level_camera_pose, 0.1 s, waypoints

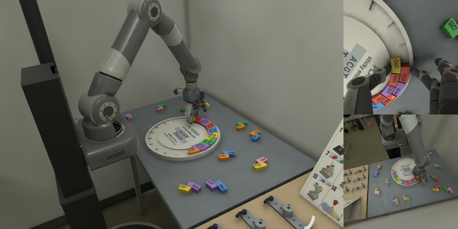R 58 673 1237, 1 100 2, 45 -2 89, 52, tips 0 -39 176, 30 96 176, 0 36 178, -30 96 176. Base. Camera 720, -4 47 88, 100 9 0
R514668559501600502545498589052t500500500i500500500m500500500r500500500 B500500500

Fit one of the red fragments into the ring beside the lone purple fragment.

R514667559502600502546497589071t500486500i500518490m500511500r500518490
